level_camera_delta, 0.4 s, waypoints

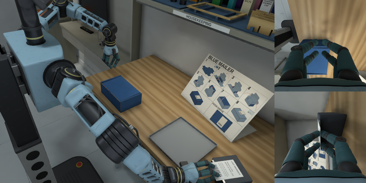R 329 718 434, 98 9 18, -9 100 -1, 0, tips 19 -7 130, 19 5 131, -19 6 130, -19 -7 131. L -135 638 1097, 0 100 0, 81 0 59, 8, tips 18 12 131, 19 -12 131, -19 -12 131, -19 12 131. Base. Camera 1642, 3 61 79, 100 -4 0

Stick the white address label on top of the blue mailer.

R499486500501500496501t500508496i500488493m500490495r500512494 L499500500500500500501t500500500i500499500m500500500r500500500 B499500500
